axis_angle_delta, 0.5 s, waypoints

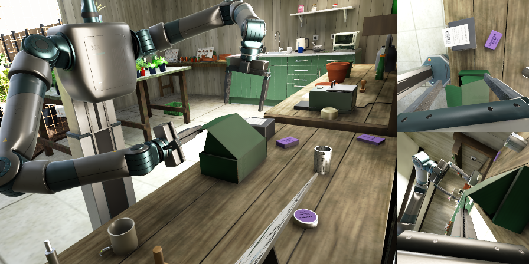R 541 6 152, 0 100 0, 27 0 -96, 2. L 605 210 195, -17 -4 -99, 98 10 -17, 128. Base. Camera 1081 -648 449, -60 73 -34, 79 61 -9

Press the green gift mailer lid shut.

right position: 1.0 -0.1 -1.9; rotation: 0.00 -1.00 -0.01 23.7; gripper: 0.0
left position: 1.2 -10.7 -1.9; rotation: 0.19 0.34 -0.92 6.5
base: 0.0 0.0 0.0
